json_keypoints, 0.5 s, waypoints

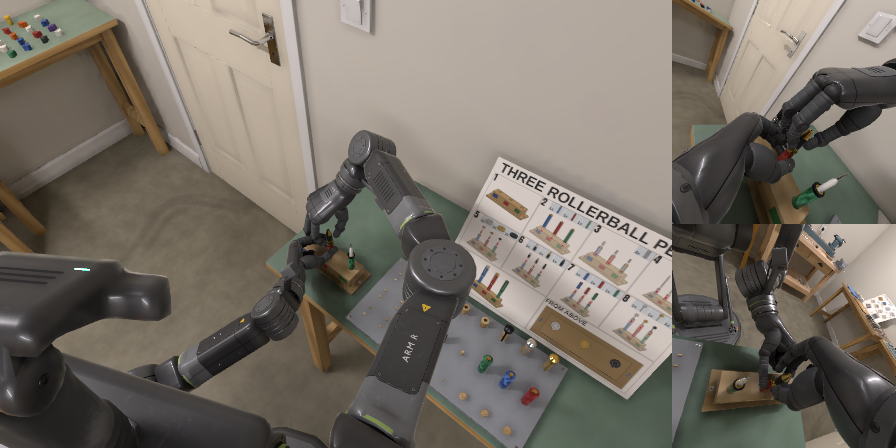R 538 -48 100, -1 1 -100, -61 79 1, 18, tips 15 30 125, 24 63 125, 6 63 125, -10 40 66, -22 39 60. L 536 -47 59, 73 -61 -32, -64 -77 0, 9, tips 15 -35 125, 24 -58 125, 6 -60 125, -10 -43 56, -22 -42 51. Base. Camera 17 -259 868, 57 21 -79, 29 -96 -5
{"right": {"points": [538.8, -48.7, 219.9, 549.4, -63.0, 99.7, 526.2, -33.0, 100.1], "thumb": [14.6, 30.0, 124.5], "index": [24.0, 63.2, 124.9], "middle": [5.8, 62.8, 125.1], "ring": [-9.9, 40.1, 65.9], "little": [-21.5, 39.4, 59.9]}, "left": {"points": [449.0, 25.4, 97.0, 527.0, -58.7, 58.9, 545.8, -36.1, 58.9], "thumb": [15.1, -35.0, 124.5], "index": [23.9, -58.5, 125.3], "middle": [5.8, -60.2, 125.4], "ring": [-10.3, -42.9, 55.7], "little": [-22.0, -42.2, 50.8]}, "base": [0.0, 0.0, 0.000]}

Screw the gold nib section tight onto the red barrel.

{"right": {"points": [539.2, -46.6, 220.4, 556.3, -54.3, 100.3, 520.9, -39.0, 100.5], "thumb": [14.9, 29.9, 124.1], "middle": [5.8, 62.7, 125.1], "ring": [-9.9, 40.0, 65.8], "little": [-20.9, 39.6, 59.3]}, "left": {"points": [448.7, 26.7, 97.1, 529.7, -53.9, 59.1, 542.6, -38.5, 59.1], "thumb": [16.2, -46.2, 121.3], "index": [22.7, -52.8, 123.4], "middle": [5.7, -53.0, 122.6], "ring": [-10.5, -43.2, 55.6], "little": [-21.6, -42.2, 50.7]}, "base": [-0.1, -0.1, 0.000]}
